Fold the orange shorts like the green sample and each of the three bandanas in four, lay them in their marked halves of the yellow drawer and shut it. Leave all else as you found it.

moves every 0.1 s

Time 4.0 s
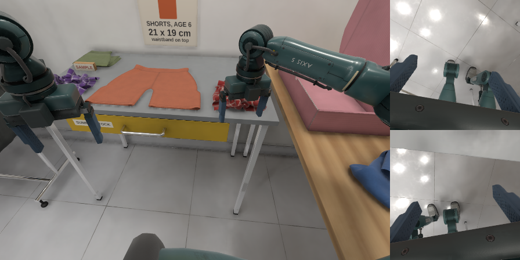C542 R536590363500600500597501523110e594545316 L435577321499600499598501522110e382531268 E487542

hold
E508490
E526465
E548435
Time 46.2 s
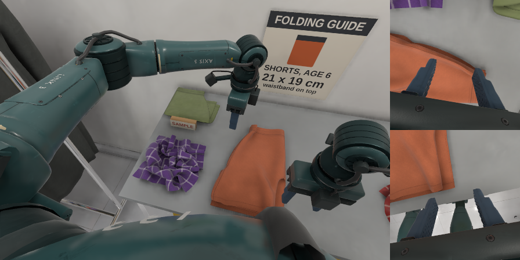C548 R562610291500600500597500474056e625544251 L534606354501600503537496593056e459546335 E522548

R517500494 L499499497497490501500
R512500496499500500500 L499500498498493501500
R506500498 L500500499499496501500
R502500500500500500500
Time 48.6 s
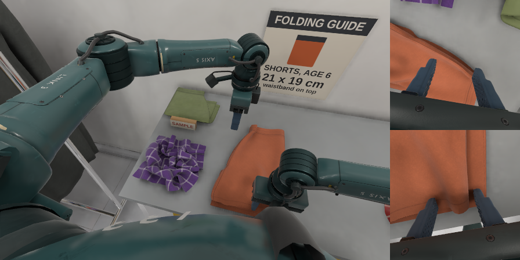C548 R549633295500600500596500474056e614558263 L533605353499600500526500597056e460546334 E522548

R500500500
R500500500
hold
R504500499
R508500498
R513500497
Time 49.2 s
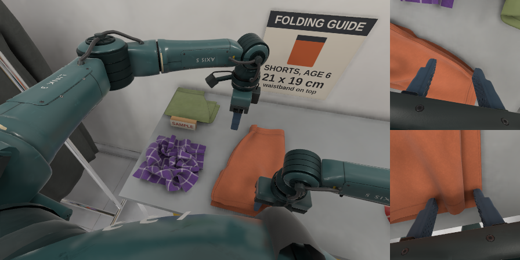C548 R551633295500600500596500474056e615557262 L533605353499600500526500597056e460546334 E522548

R517500496
R519501495
R519501494
R518500495
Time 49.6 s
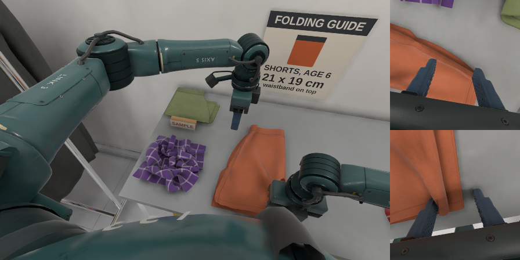C548 R559633293500600500596500474056e620556256 L533605353499600500526500597056e460546334 E522548

R518500495
R517500495
R516501496
R514501496
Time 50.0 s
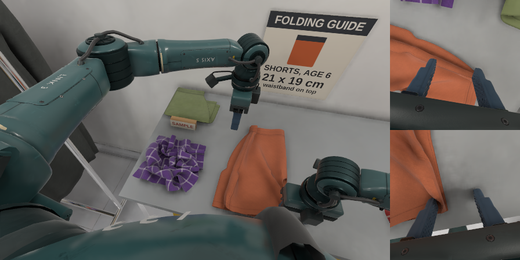C548 R566633291500600500597500474056e624554250 L533605353499600500526500597056e460546334 E522548

R513500496
R512500496
R511500497
R509497498
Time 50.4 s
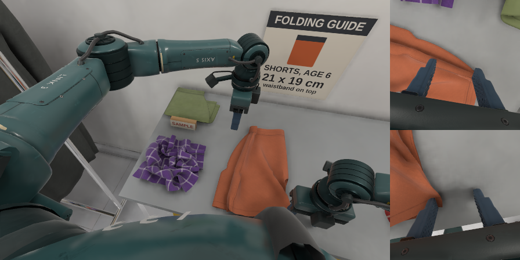C548 R571633290500600500596500474056e626553246 L533605353499600500526500597056e460546334 E522548

R508494498
R507489498e504491494
R507484498e504489494
R506481498e505487493
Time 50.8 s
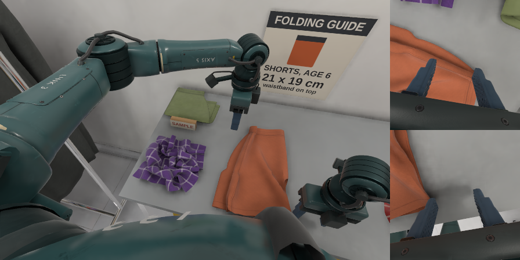C548 R574628289500600500597500474056e628550243 L533605353499600500526500597056e460546334 E522548

R505481499
R504482499
R503483499
R503483499
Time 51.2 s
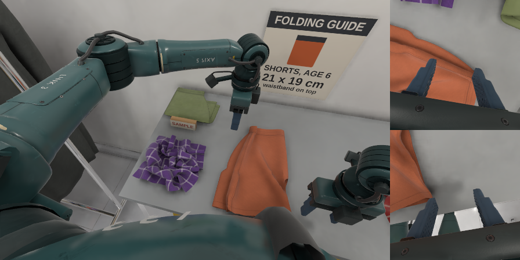C548 R576620288500600500597500474056e630546240 L533605353499600500526500597056e460546334 E522548

R503484498
R503484498
R503484498
R502483498
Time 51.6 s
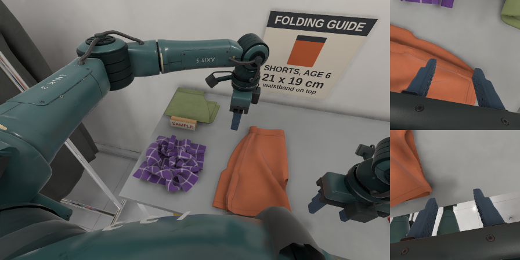C548 R577613287500600500597500474056e631543238 L533605353499600500526500597056e460546334 E522548

R501484498
R501485498
R501486499
R500488499
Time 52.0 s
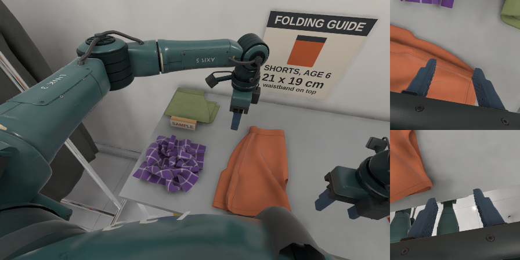C548 R577607287500600500597500474056e631540236 L533605353499600500526500597056e460546334 E522548

R499492499
R500496500
R500499500
hold
hold
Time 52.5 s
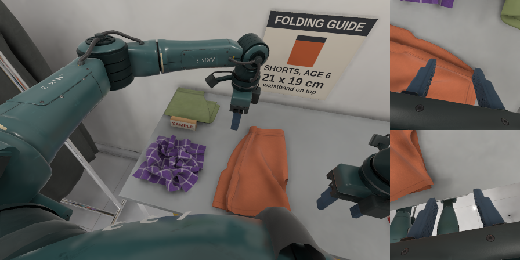C548 R577605287500600500597500474056e631539236 L533605353499600500526500597056e460546334 E522548

L501500494500500500534
L503501486
L504502478
L505503472
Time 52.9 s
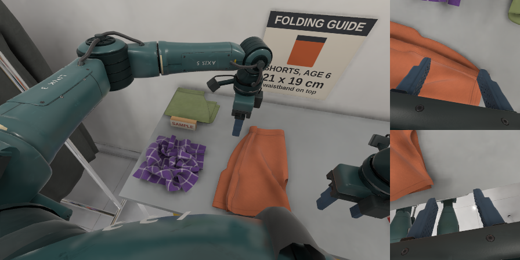C548 R577605286500600500597500474056e631540236 L534606347499600501526500597077e460546334 E522548

L506505469
L507508468
L507510469
L506511471499500499500
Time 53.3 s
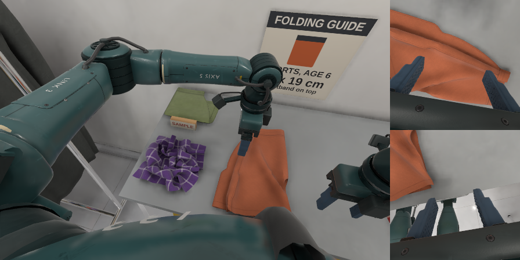C548 R577606286500600500597500474056e631540236 L537609334499600501526500597090e462549334 E522548

L505512474
L505514476
L505515477
L505515480
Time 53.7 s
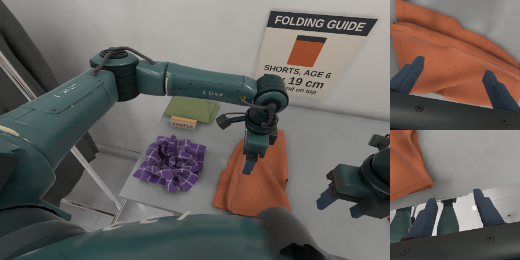C548 R577606286500600500597500474056e631540236 L539614323500600500526500597090e464552333 E522548

L503516483
L503518485
L503520487
L502522488
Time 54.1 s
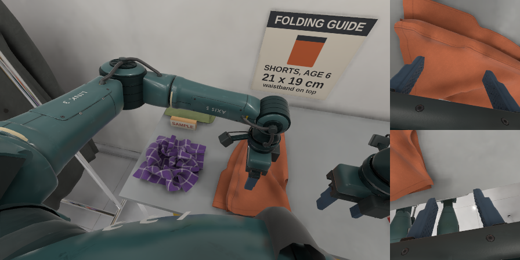C548 R577605286500600500597500474056e631540236 L540622317500600500526500597090e467557332 E522548

L502524491
L501524493
L501521496
L500515498
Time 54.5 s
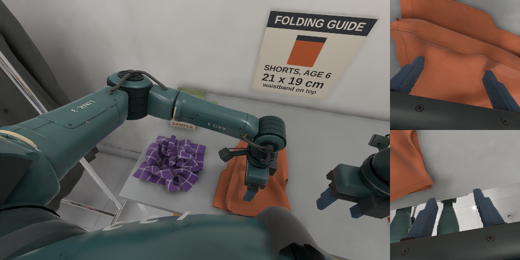C548 R577605286500600500597500474056e631540236 L541631314500600500526500597090e468562330 E522548

L500508499
L500502499
hold
hold
L498500501
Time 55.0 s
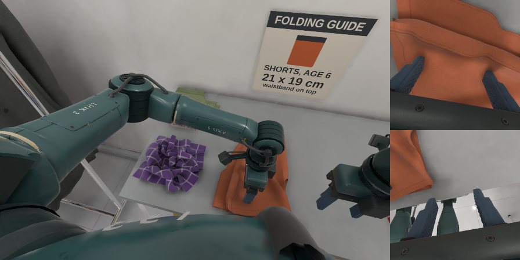C548 R577605286500600500597500474056e631540236 L541633313500600500526500597090e468563329 E522548

L496500501
L493500502
L491500503
L490500503
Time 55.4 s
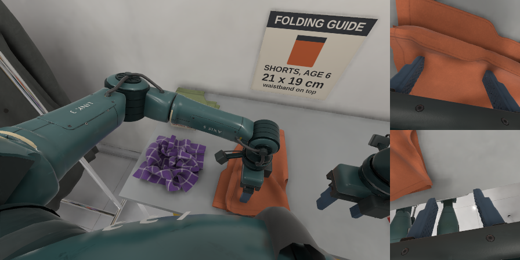C548 R577606286500600500597500474056e631540236 L538633314501600500526500597090e466563330 E522548

L489500503
L489500503
L489500503
L489500503
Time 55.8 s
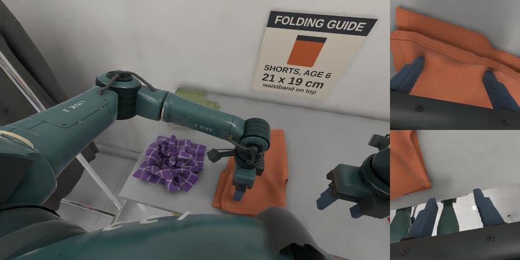C548 R577606286500600500597500474056e631540236 L534633315501600500526500597090e461562331 E522548

L490500503
L492500502
L495500501
hold
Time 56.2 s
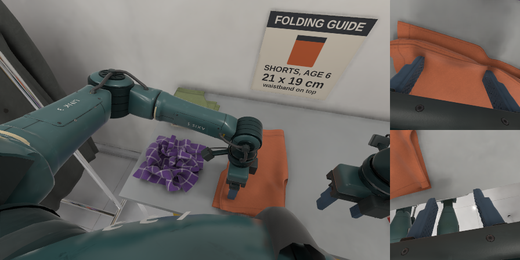C548 R577605286500600500597500474056e631540236 L530633316501600500526500597090e458562331 E522548

hold
L500500500
hold
L500499500
L499495500
L499489500
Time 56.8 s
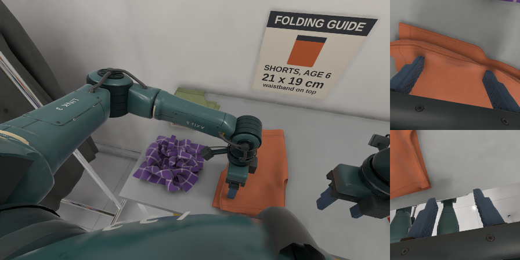C548 R577606286500600500597500474056e631540236 L530632316500600500526500597090e457561332 E522548

L499483500
L500478500
L501477502
L502478505
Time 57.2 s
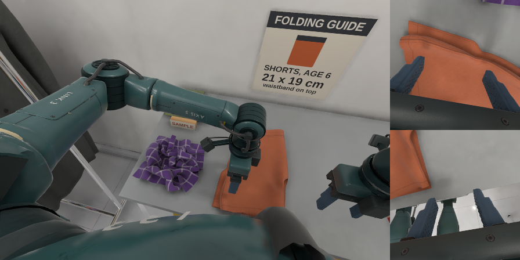C548 R577605287500600500597500474056e631540236 L530623317501600500526500597090e457557333 E522548

L504479510
L506480515
L510482521
L511484524
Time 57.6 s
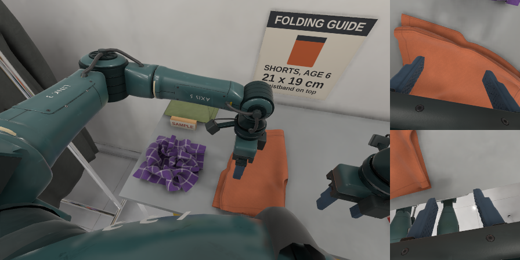C548 R577605286500600500597500474056e631540236 L533615324500600500526500597090e458553334 E522548

L512486527
L512489527
L511492523
L508495517
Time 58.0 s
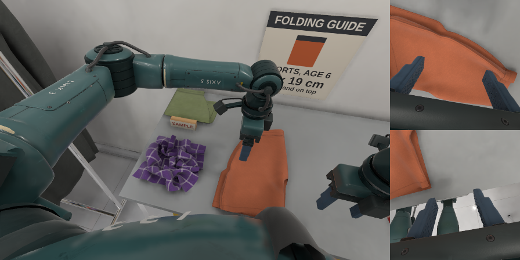C548 R577606286500600500597500474056e631540236 L538611334500600500526500597090e462550334 E522548

L504498509
hold
hold
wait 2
L498500501 B500499499
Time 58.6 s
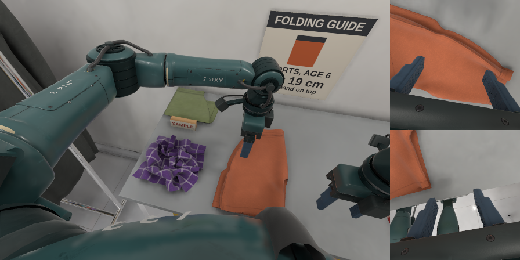C548 R577605286500600500597500474056e631540236 L539610336500600500526500597090e463549334 E522548

L497500501 B500498499
L496500501 B500497498
L495500502 B500496498
L493500503500499500500 B500495497
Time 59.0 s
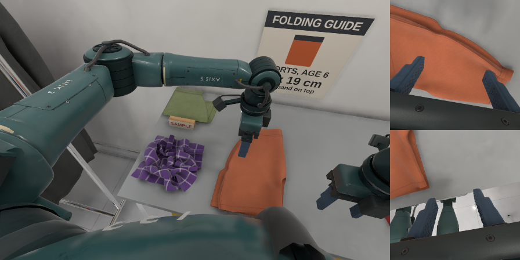C548 R577605286500600500597500474056e631540236 L537610336500600500526500597090e462549334 E522548

L491500503 B500494497
L490500503 B500493496
L489501504500499500500 B500492495
L488501505 B500492495
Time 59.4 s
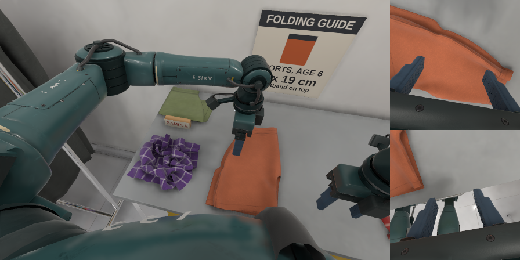C548 R577605286500600500597500474056e631540236 L533610338500600500525500597090e457549334 E522548

L487500505500499500500 B500491494
L485500505500499500500 B500490494
L484500505500498500500 B501489493
L483500505 B501488493
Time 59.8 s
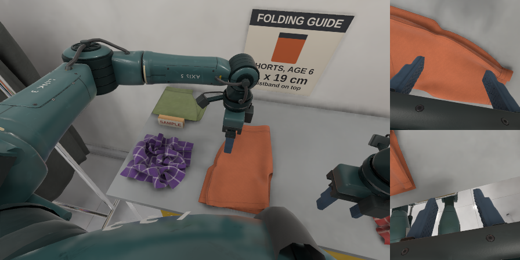C548 R577605287500600500597500474056e631540236 L527610340501600500523500597090e451549335 E522548

L482500506500498500500 B500487492
L481500506 B500486492
L480500506500499500500 B500486492
L479500507500498500500 B500486492
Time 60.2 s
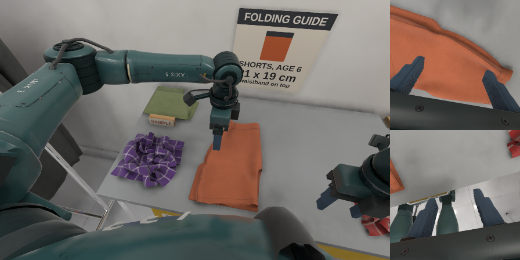C548 R577605287500600500597500474056e631540236 L519610343501600500521500598090e443549334 E522548

L478500507 B500485491
L477500506500498500500e481494498 B500484490
L477500506500498501500e480494497 B500484490
L476499507500498501500 B500484490
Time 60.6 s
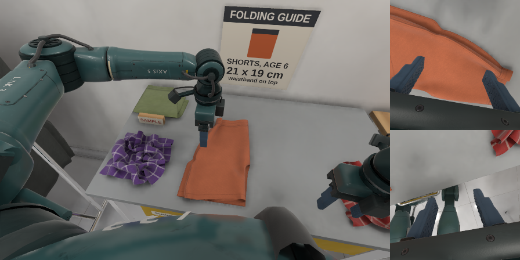C548 R577605286500600500597500474056e632539235 L510610345501600500518500598090e436547333 E522548

L475500507500498500500 B500483490
L475501506500498500500 B501483490
L475500506500498500500 B501483490
L474500506500498500500 B500482489
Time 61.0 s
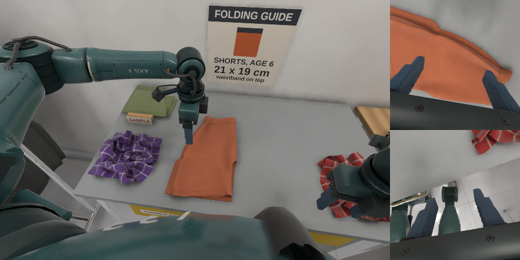C548 R577605286500600500597500474056e631540236 L498610348500600500515499599090e425547331 E522548

L474500506500497500500 B500482489
L474499505 B500482489
L474500506500498500500 B500483490
L474501506499497500500 B500483490
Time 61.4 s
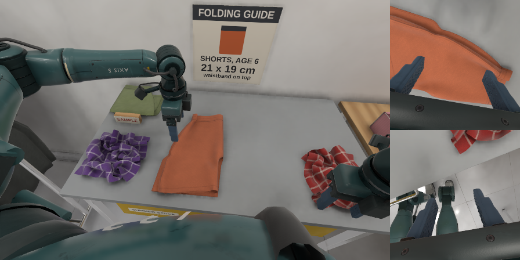C548 R577605286500600500597500474056e631539236 L487610351501600501512499599090e415546327 E522548

L474500505 B500483490
L474500504500498501500 B500482489
L475500504500498501500 B500482489
L475500504500498500500 B500483490
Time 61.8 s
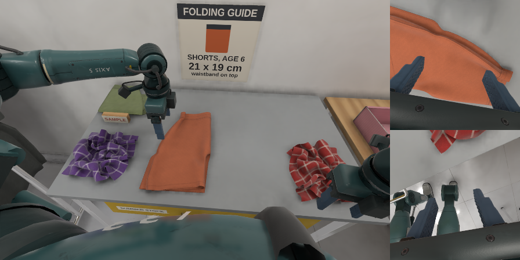C548 R577605287500600500597500474056e631540236 L476610353500600500508500600090e408545322 E522548

L475500505500498500500 B501484491
L476500504500498500500 B501484491
L477500504500498500500 B500484490
L478500503500498500500 B500485490
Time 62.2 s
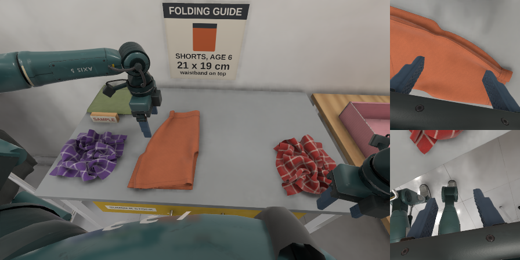C548 R577605286500600500597500474056e631539235 L466610355501600500505500600090e401545317 E522548

L478500502500498500500 B500486491
L479500503500498500500 B500486492
L480500503 B500487492
L482500502501499500500 B500487493
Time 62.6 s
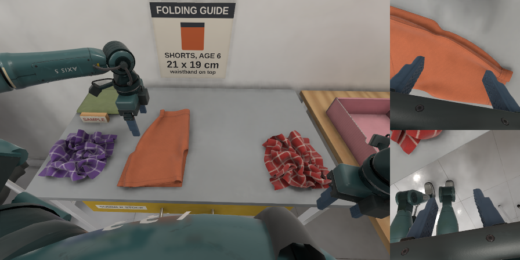C548 R577605287500600500597500474056e631540236 L457610356501600500503500600090e396544313 E522548

L482500502500498500500 B500488493
L483500502 B500489493
L485500502500499500500 B500490493
L486501501500499500500 B500490494
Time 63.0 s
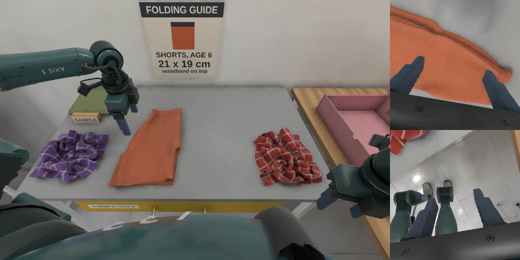C548 R577605286500600500597500474056e631539236 L450610357501600500501500600090e392543309 E522548

L487500501 B500491495
L488500501500499501500 B501492496
L489500501 B501493496
L491500501500499500500 B500494496
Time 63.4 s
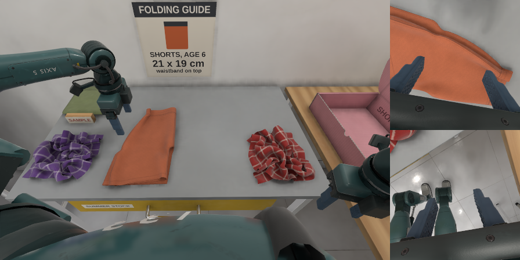C548 R577605286500600500597500474056e631539236 L445610357500600500500500600090e390543306 E522548

L493500500 B500495497
L494500500 B500496498
L496500501
L498500501500499500500 B500498499
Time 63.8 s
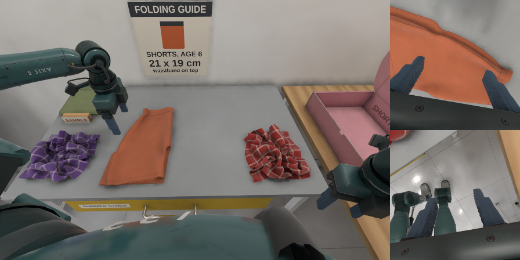C548 R577605286500600500597500474056e631539236 L442610357500600500499500600090e389543305 E522548

L498500500
hold
hold
hold
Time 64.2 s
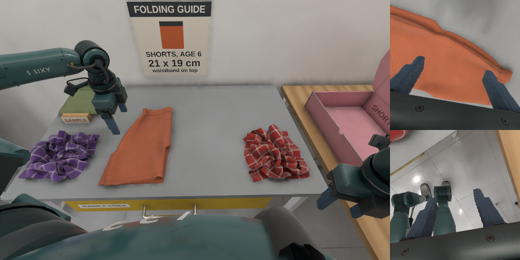C548 R577605286500600500597500474056e631539236 L442610357500600500498500600090e389543305 E522548

L503501504500500500494
L506503509
L510506515499500500494
L513507520
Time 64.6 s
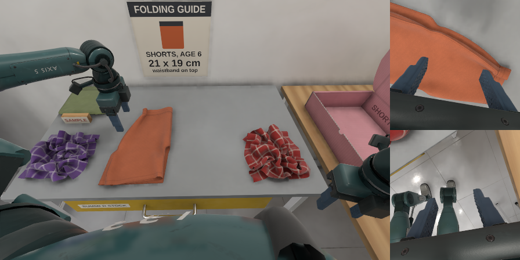C548 R577605287500600500597500474056e631539236 L444612361500600500498501600079e392544308 E522548

L515508523499501500494
L515508525
L516509526499500500494
L517509526499500500500
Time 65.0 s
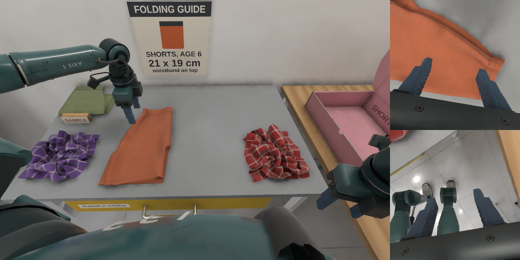C548 R577605286500600500597500474056e631539236 L451615371500600498499502600067e401547317 E522548

L517509526499500500494
L516508525
L516508525500500500495
L516509526500501500500
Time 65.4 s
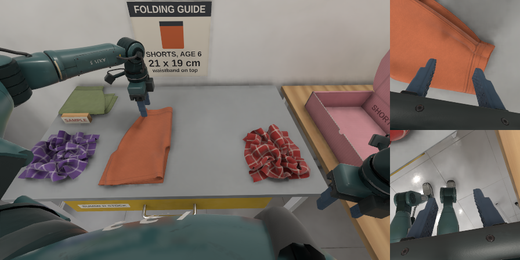C548 R577605286500600500597500474056e631539236 L458619382500600496499504600056e413550325 E522548

L515509524499501500500
L514508522
L511506517
L508504512
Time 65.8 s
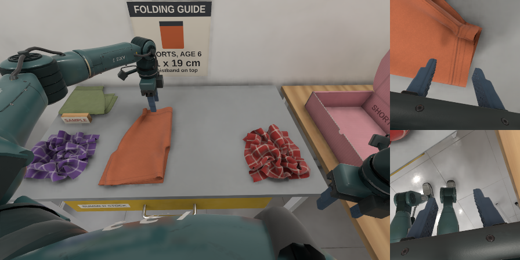C548 R577605286500600500597500474056e631539236 L464622391500600495500505600056e426552330 E522548

L503502506
L501500503
hold
L500500500
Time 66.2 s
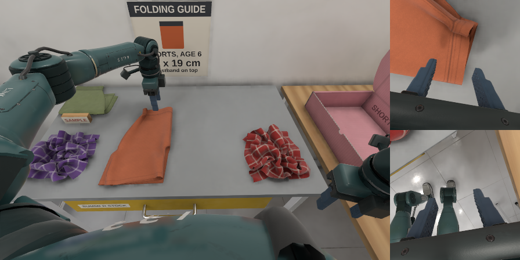C548 R577605286500600500597500474056e631539236 L465623393500600495500505600056e429553331 E522548

hold
L499503500
L500506500
L500510500
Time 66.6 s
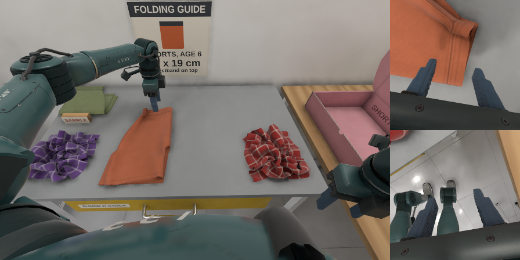C548 R577605286500600500597500474056e631539236 L465624393500600495500505600056e429553331 E522548

L499513501
L498514501
L499514501
L499511501
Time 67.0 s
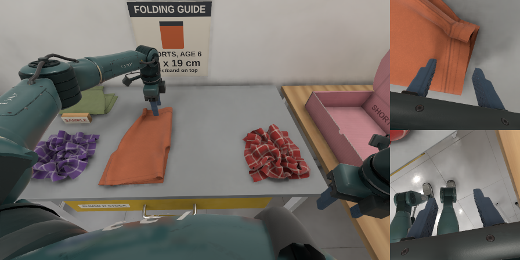C548 R577605286500600500597500474056e631539236 L464630393500600495500505600056e431556331 E522548

L500508501
L500504501500500501500
hold
hold
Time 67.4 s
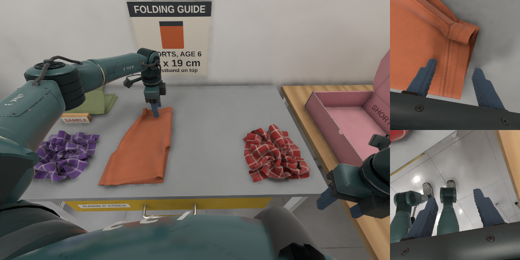C548 R577605286500600500597500474056e631539236 L464632393499600495500505600056e432557331 E522548

hold
L500500500
L500502500
L500503500
L500504499
L500503499
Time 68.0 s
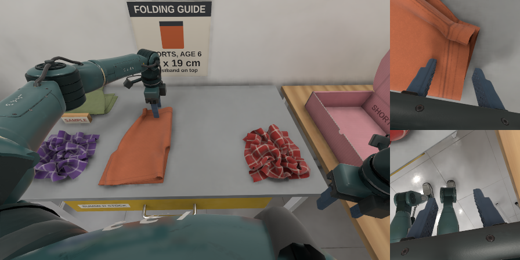C548 R577605286500600500597500474056e631539236 L464633393499600495500505600056e433557331 E522548

L500503500
L500504500
L500504500
L500504500
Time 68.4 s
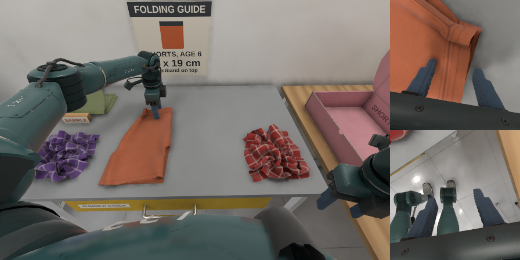C548 R577605286500600500597500474056e631539236 L464634393499600495500505600056e433558331 E522548

L500503500
L500502500
L500501500
hold
hold
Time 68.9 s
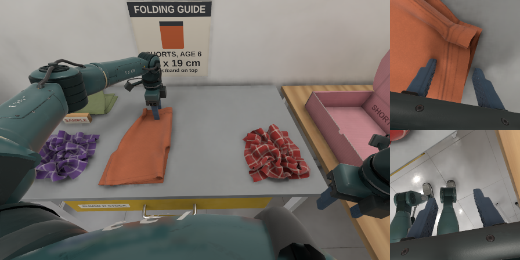C548 R577605286500600500597500474056e631539236 L464635393499600495500505600056e433558331 E522548

L500501499500500500492
L500501497
L500500495500500500492
L500501495
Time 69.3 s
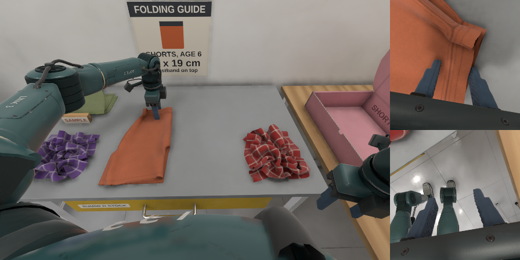C548 R577605287500600500597500474056e631539236 L464635392499600495500505600043e432558331 E522548

L500502495500500500492
L500502494
L500503495500500500492
L500503494
